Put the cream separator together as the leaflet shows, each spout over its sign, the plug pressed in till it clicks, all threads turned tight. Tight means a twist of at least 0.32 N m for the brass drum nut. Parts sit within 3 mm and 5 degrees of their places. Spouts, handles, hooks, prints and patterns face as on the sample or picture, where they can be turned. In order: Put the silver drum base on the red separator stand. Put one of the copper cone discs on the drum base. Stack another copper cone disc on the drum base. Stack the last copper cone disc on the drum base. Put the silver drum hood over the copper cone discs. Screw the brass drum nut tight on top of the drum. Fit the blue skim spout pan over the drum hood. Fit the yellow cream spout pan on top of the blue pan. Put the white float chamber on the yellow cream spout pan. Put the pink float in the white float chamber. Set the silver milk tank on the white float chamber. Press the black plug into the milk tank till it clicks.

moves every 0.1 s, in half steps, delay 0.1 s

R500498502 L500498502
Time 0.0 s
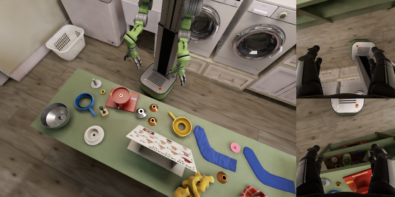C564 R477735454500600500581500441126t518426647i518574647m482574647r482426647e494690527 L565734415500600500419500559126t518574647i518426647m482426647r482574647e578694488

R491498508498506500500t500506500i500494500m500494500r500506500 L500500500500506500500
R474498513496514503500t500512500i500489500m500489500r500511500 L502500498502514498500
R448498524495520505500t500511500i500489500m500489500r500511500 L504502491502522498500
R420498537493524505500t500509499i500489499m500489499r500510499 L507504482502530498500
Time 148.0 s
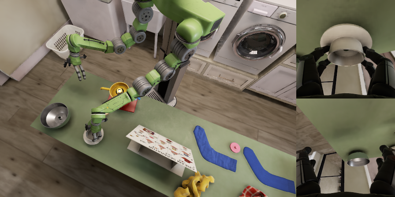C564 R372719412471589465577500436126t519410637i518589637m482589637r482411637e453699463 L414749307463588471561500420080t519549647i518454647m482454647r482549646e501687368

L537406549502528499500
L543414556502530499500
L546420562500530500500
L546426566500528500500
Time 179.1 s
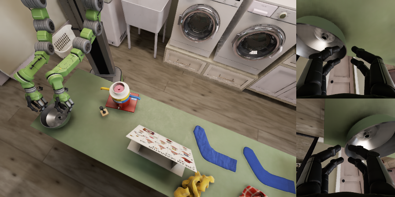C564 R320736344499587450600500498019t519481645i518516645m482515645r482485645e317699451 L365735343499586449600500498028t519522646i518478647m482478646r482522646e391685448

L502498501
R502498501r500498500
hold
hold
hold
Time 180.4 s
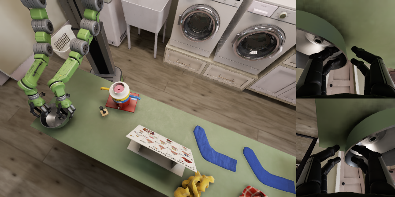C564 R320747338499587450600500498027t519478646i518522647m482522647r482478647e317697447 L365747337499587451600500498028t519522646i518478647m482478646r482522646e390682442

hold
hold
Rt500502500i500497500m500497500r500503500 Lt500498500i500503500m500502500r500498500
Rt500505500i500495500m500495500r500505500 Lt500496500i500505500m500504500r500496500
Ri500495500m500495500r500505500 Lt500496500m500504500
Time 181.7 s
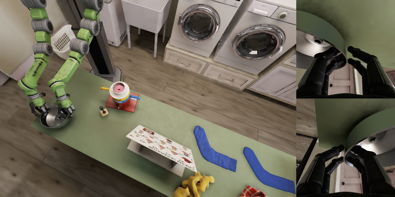C564 R320746338499587450600500498004t519491646i518511648m482510647r482490647e317697447 L365747337499587451600500498007t519511646i518488647m482488646r482513646e390682442

Rt500503500i500497499m500498499r500502499 Lt500496500m500505500r500496500
Rt500505497i500486495m500489494r500511495 Lt500496500m500505500r500496500
Rt500510494i500477490m500480489r500520490 Lt500496500m500499500r500498500
Rt500512493i500475488m500477488r500523488 Lt500495497i500509496m500510495r500492496
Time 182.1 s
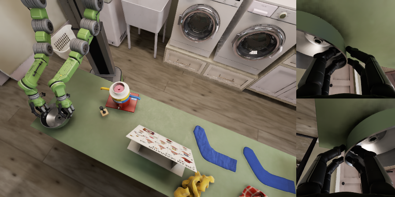C564 R320746338499586450600500498001t519494647i518511647m482508647r482491647e317697447 L366746337499587451600500498004t519507647i518487646m482491647r482509647e390682441

Rt500513493i500476488r500524488 Lt500490494i500519492m500520490r500483491
R501494503t500515492i500475486m500477487r500526486 L502494505t500486491i500525487m500527485r500477487
R503474504500498500500 L505474504i500523488m500525486r500478488e502504501
R509448504r500525486 L510448507500498500500i500522489m500524487e505502504
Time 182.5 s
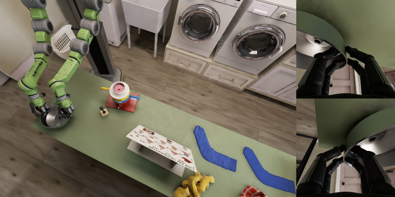C564 R320746338499587450600500497000t519494646i518509647m482506646r482491647e317697447 L365747337499587451600500498000t519505645i518489646m482492646r482507646e390682442

R529428510499494502500e504484493 L531428518500494500500e514504516
R554422517499492502500e510492494 L557420530498492499500e525508526
R573428524500492500500e530486499 L575428539500492500500t499487493
R581432526500492500500 L584432538500492500500e536510526
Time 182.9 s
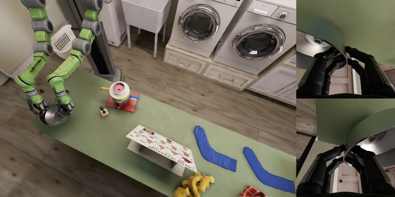C564 R326734339501587450600500501000t519494646i518509647m482506646r482491647e319696447 L371735340501587450600500501000t519504645i518489645m482493646r482507646e393685446

R586436529499492502500 L588436538500492500500
R586444529501492503500 L587444540500492500500
R584442528502492501500 L588440538501492498500
R586442529500494500500 L588440538501492498500
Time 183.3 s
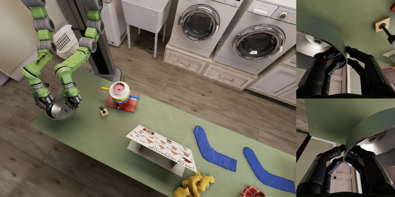C564 R343721345503586450600500507000t519494646i518509647m482506646r482491647e326693448 L388722348503587450600501506000t519505645i518489645m482493646r482507646e401688453

R585442530500494500500 L588440538501492498500
R585442530500494500500 L589440541501494498500
R585442530500492500500 L589440541500494500500
R587442531500492500500 L590442539500492500500
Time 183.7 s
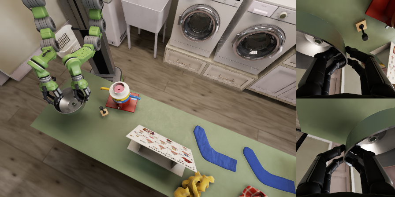C564 R361710350506587450599500511000t519494646i518509647m482506646r482491647e335688448 L406710355505587450599500511000t519505645i518489645m482493646r482507646e408687457

R587444531500494500500 L590444539501492498500
R586446529500494500500 L590444539501494498500
R588448529500494500500 L589446541501494498500
R587448531500494500500 L591448542501492498500
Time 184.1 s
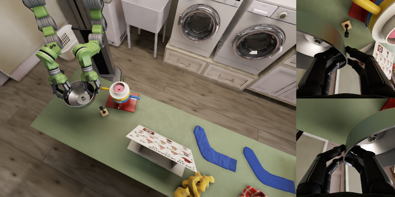C564 R380699356508586450599500516000t519494646i518509647m482506646r482491647e344681448 L425699363507587450599500515000t519505645i518489645m482493646r482507646e416685461

R591452533500492500500 L593452543501492498500
R592456531500492500500 L593456541501492498500
R593464532500492500500 L595462542500492500500
R596468531500492500500 L597466543500492500500
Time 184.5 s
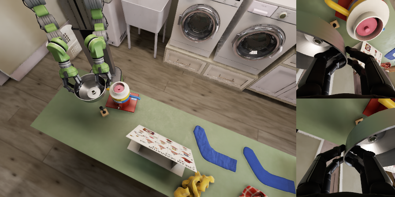C564 R400689362511587451598500521000t519494646i518509647m482506646r482491647e355672449 L444690371510587451598500520000t519505645i518489645m482493646r482507646e423681463

R598476532500492500500 L599474544501492498500
R598480532500492500500 L599480544501492498500
R596490531500492500500 L596488545501490498500
R591498529498490499500 L591496542501490498500
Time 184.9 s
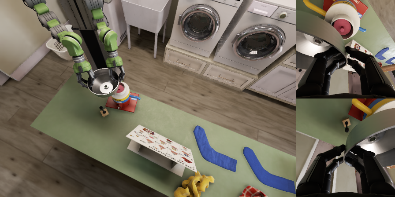C564 R421685368513587452597500526000t519494646i518509647m482506646r482491647e366662451 L465685379512587452597501525000t519505645i518489645m482492646r482507646e432677466

R567512522498490499500 L567510532501490498500
R539520512500492500500 L538520523
R513516504 L514514511499496497500
Rt499514492i500474486m500478488 L502502505
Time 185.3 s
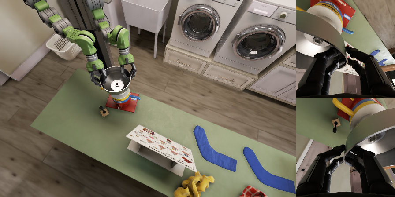C564 R437687372516587453595500531000t519494646i518509647m482506646r482491647e373654453 L480688386515587453595500531000t519505645i518489645m482493646r482507646e437678469

L496496503500498500500
hold
hold
R496510505498500499500 L498506504499500497500
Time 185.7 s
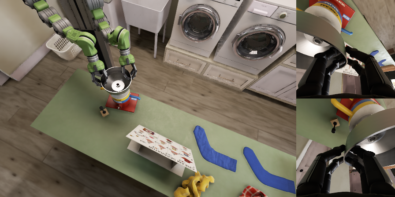C564 R437688371516587453595499532000t518494646i518509647m482506646r482492647e373654453 L480688386515587453595500532000t518505645i518489645m482492646r482507646e437679469

R494520504499500497500 L496514505500500496500
R490524502 L494516504
R490516502 L495512502
R492514503 L496512503
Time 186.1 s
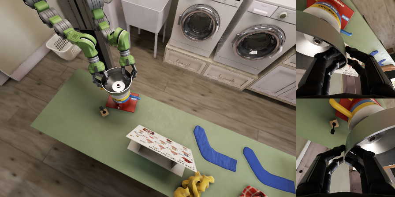C564 R437691372517587453595498532000t518494646i518509647m482506646r482492647e372658453 L480691386517587453595499532000t519505645i518489645m482493646r482507646e436681470

R495510502 L498510504
R496506503
hold
L498496504
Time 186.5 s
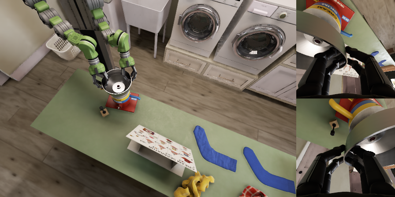C564 R437694371518587453595498532000t518494646i518509647m482506646r482492647e372659453 L480694386517587453595499532000t518505645i518489645m482493646r482507646e436683470

hold
hold
R492498503 L496496503
R490498502 L495496502
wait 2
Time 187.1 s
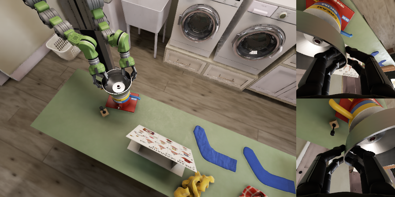C564 R437694372518587453595498532000t518494645i518509647m482506646r482492647e372660453 L480694386517587453595499532000t519505645i518489645m482493646r482507646e436683470

hold
Rt500507496i500486494m500488495r500513494 Lt500494497i500511495m500513494r500488494
Rt500499500i500499500m500499500r500501500 Lt500501500i500501500m500501500r500499500
Ri500501500m500501500r500499500 Li500499500m500499500r500501500
Rt500499500i500501500m500501500r500499500 Lt500501500i500499500m500499500r500501500
Rt500498500i500501499m500501499r500498499 Lt500502499i500499499m500499499r500502499
Rt500497500i500502499m500502499r500498499 Lt500503499i500498499m500498499r500503499
Rt500491500i500508499m500510499r500492500 Lt500510501i500491500m500491499r500509500
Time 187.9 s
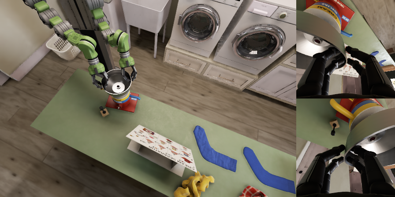C564 R436694371517587453595498532005t519491646i518512647m482509647r482489647e372660453 L480694386517587453595499532005t519507645i518486646m482489647r482510646e436683470

Rt500488500i500512499m500515499r500489500 Lt500513502i500488501m500488500r500511501
Rt500490501i500509500m500511500 Li500491501
Lt500506501i500497501m500495501r500506501
Ri500501500 Lt500503500i500501500r500503500
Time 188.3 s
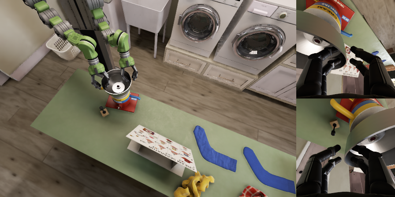C564 R436694371517587453595498532026t519480646i518522646m482522646r482479646e372660453 L480694386517587453595499532028t519520647i518476646m482479646r482520646e436683470

Rt500499500 Li500502500
R497490505 L496488505
R496474509 L496474509
R493458514 L494458513
R491448518 L494446517
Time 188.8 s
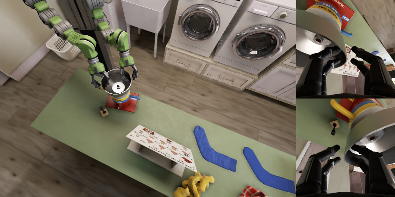C564 R436692372517587453595498532028t519478647i518522646m482522646r482478646e372659453 L479692386517587453595499532028t519522647i518478647m482478647r482522646e436682470

R492450516 L492446516
R494458513 L494458513
R496474509 L496474509
R496488505
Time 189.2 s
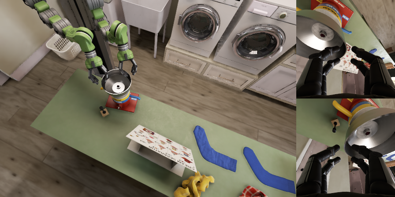C564 R435682374517586453595498532028t519478647i518522646m482522646r482478646e372656454 L479682389517587453595499532028t519522647i518478647m482478647r482522646e436676470

hold
R496498503 L497498501
hold
hold
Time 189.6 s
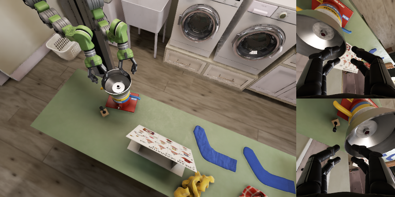C564 R435681374517587453595498532028t519478647i518522646m482522646r482478646e372655454 L479681389517587453595499532028t519522647i518478647m482478647r482522646e436675470

hold
R495498506 L494496504
R495498506 L494496504
hold
hold
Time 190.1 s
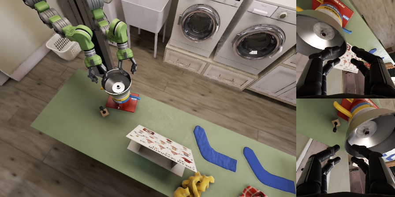C564 R435681375517587453595498532028t519478647i518522646m482522646r482478646e372655454 L478680389517587453595499532028t519522647i518478647m482478647r482522646e436675470

R489482490500504500500 L479482501496498498500t500502500i500499500m500498500r500502500
R479466474502510501500 L460466496493498496500t500507500i500493500m500493500r500507500
R461450461502512501500 L436452491490498497500
R444444455502512501500 L415448487488498497500
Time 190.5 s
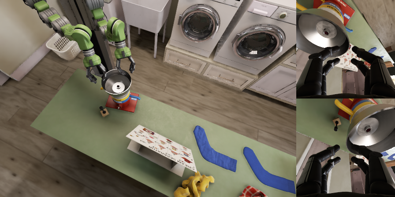C564 R434678372515587453596499529028t519478647i518522646m482522646r482478646e372651452 L475677389518585451594498533032t519524647i518476647m482476647r482524646e434674470

R426442460502512501500 L402456486488498497500
R415448470502512501500 L396468485488500497500
R407456481500512500500 L396486485488500497500
R403462488497512501500 L396504485488498497500
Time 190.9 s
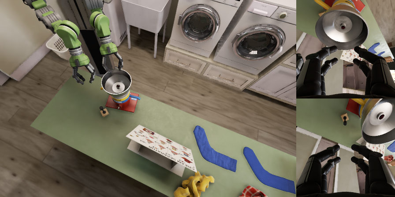C564 R420667363511588453598499520028t519478647i518522646m482522646r482478646e367642447 L456668385521580445594499534042t519529647i518471647m482471647r482529646e425674470

R403466493497512501500 L399524484490498497500
R402466495497510501500 L401536485490498497500
R405466494497512501500 L404546482492498498500
R410466494499514502500 L409554482492498498500
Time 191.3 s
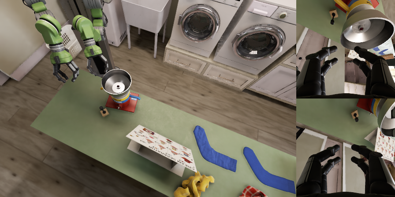C564 R400659361507587451599499513028t519478647i518522646m482522646r482478646e358646446 L435672381524575439593499536042t519529647i518471647m482471647r482529646e415681472

R428472496499512502500 L416564481494498499500
R452480499499510502500 L423570480494498499500
R475490501 L432576476495498497500
R492494503500504500500 L443582470496496498500
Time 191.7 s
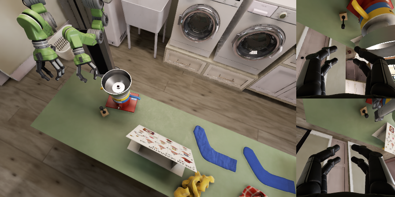C564 R384654359502586450600500504028t519478647i518522646m482522646r482478646e352645445 L417685376527572436593499538042t519529647i518471647m482471647r482529646e408689475

L464588465499494502500
L484590459501494503500
L511586454505494503500
L534580452507492504500
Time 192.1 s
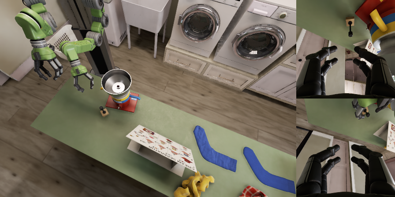C564 R384653359501586450600500502028t519478647i518522646m482522646r482478646e351645445 L409704368529572437591500542042t519529647i518471647m482471647r482529646e405695475

L552572452506492505500
L560562454506494505500
L551548463503496504500
L535534475502496501500
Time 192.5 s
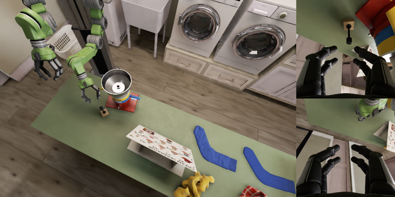C564 R384653359501586450600500502028t519478647i518522646m482522646r482478646e351645445 L418720358531576443589500546042t519529647i518471647m482471647r482529646e407696468

R496498505 L517516488500498500500
hold
hold
hold
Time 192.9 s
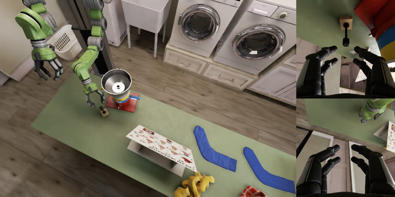C564 R384653359501586450600500502028t519478647i518522646m482522646r482478646e351645445 L423725354531577444588500548042t519529647i518471647m482471647r482529646e409696465

L499498502
hold
R499500502 L502500501
R499500502e504506491 Le500520487
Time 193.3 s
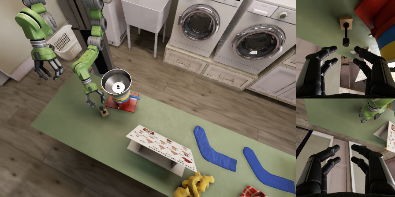C564 R384653359501586450600500502028t519478647i518522646m482522646r482478646e351645445 L423725354531576443588500548042t519529647i518471647m482471647r482529646e409696465

L499498502
hold
L499498502
hold
L502506496
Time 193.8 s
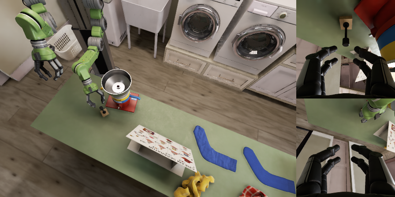C564 R384653359501586450600500502028t519478647i518522646m482522646r482478646e352646444 L423725354531576443588500548042t519529647i518471647m482471647r482529646e409697464

L507522486
L511532477
L512534475
L511528481
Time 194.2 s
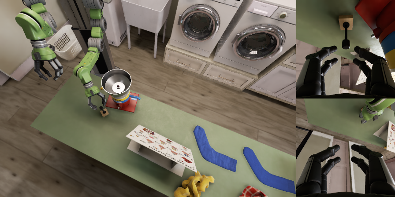C564 R384653359501586450600500502028t519478647i518522646m482522646r482478646e352646444 L425730350531577444588500548042t519529647i518471647m482471647r482529646e409697462

L508520488
L503510495
hold
hold
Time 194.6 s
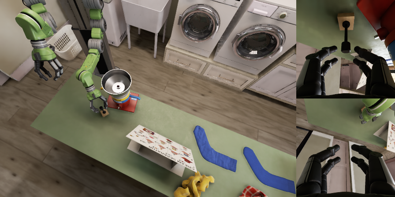C564 R384653359501586450600500502028t519478647i518522646m482522646r482478646e352646444 L427734347531577444588500548042t519529647i518471647m482471647r482529646e410696460

L499498502
hold
Lt500494500i500506500m500506500r500495500
Lt500489500i500511500m500512500r500489500
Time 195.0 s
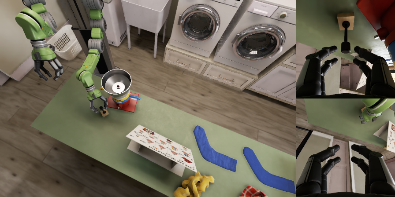C564 R384653359501586450600500502028t519478647i518522646m482522646r482478646e352646444 L427734347531576443588500548042t519529647i518471647m482471647r482529646e410697460

Lt500488500i500512500m500513500r500488500
Lt500488500i500512500m500513500r500488500
Lt500497499i500505499m500506498r500495499
Lt500486493i500522490m500520490r500481491
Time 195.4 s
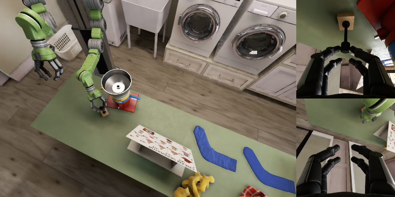C564 R384653359501586450600500502028t519478647i518522646m482522646r482478646e352646444 L427734347531576443588500548020t519517647i518481648m482485647r482516647e410697460

Lt500475486i500538478m500533479r500467480
Lt500469482i500543471m500536475r500464475
L497484501m500528480r500471480
L497458501t500468482i500544472m500530480r500470480
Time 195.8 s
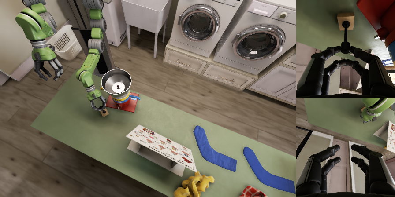C564 R384653359501586450600500502028t519478647i518522646m482522646r482478646e352646444 L427734347531577444588500548017t519516646i518483646m482496641r482506641e410697460

L504438482m500529480
L514434449500502500500
L524434423
L531430417500504500500
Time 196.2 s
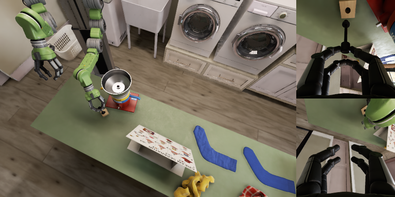C564 R384653359501586449600500502028t519478647i518522646m482522646r482478646e352646444 L429722340530576443588500547017t519515646i518483646m482497641r482506642e411691454

L533420432
L535406450
L535396475500502500500
L534390494
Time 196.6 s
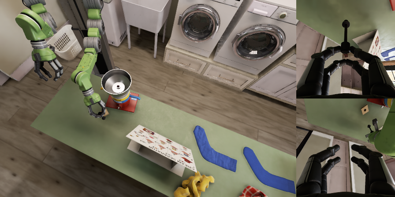C564 R384654358501586450600500502028t519478647i518522646m482522646r482478646e352646444 L436706326530577443589500546017t519515645i518483646m482497641r482506642e414674440

L532390511500502500500
L531390524
L531396533500502500500
L527398540500502500500
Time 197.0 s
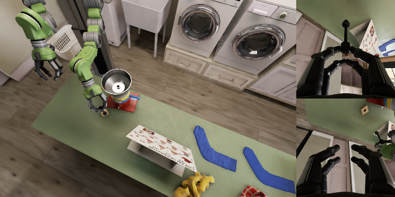C564 R384653359501586450600500502028t519478647i518522646m482522646r482478646e352646444 L444683328529577442590500545017t519515645i518483646m482497641r482506642e418662437

L527402549500502500500
L528406561
L529416572
L529426583500502500500
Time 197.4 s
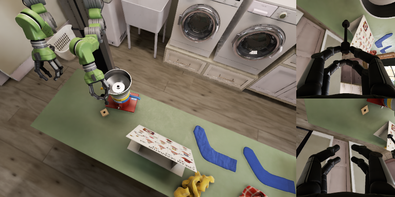C564 R384653359501586450600500502028t519478647i518522646m482522646r482478646e352646444 L450663339528576442590500543017t519515645i518483646m482497641r482506642e422656441

L526444593
L525464603502502501500
L523486609
L520508610502502501500
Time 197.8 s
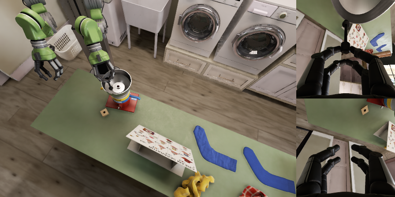C564 R384653359501586450600500502028t519478647i518522646m482522646r482478646e352646444 L456653359527576441591500542017t519515645i518483646m482497641r482506642e426656450

L515538592
L510572563
L502584532
L498574513503500499500
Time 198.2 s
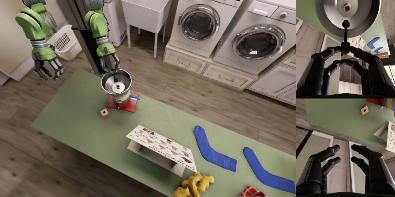C564 R384653359501586450600500502028t519478647i518522646m482522646r482478646e352646444 L459663375526576441591500541017t519515645i518483646m482497641r482506642e426667464

L496548503
L497522501
hold
hold
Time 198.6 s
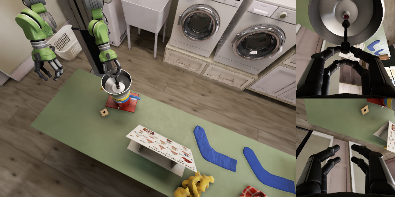C564 R384653359501586450600500502028t519478647i518522646m482522646r482478646e352646444 L459671375526576441591500541017t519515645i518483646m482497641r482506642e425674468

hold
hold
hold
L495498502
hold
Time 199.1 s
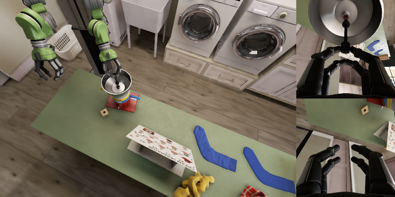C564 R384653359501586450600500502028t519478647i518522646m482522646r482478646e352646444 L459671375526577441591500541017t519515645i518483646m482497641r482506642e425674468

hold
hold
L500516504
L501534503499500502500
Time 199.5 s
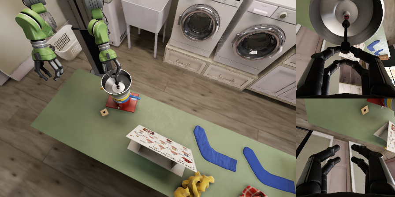C564 R384653359501586450600500502028t519478647i518522646m482522646r482478646e352646444 L459671375526576441591500541017t519515645i518483646m482497641r482506642e425674468

L501534503t499469483i501544471
L499522502
L498518504
R496498503 L496516503
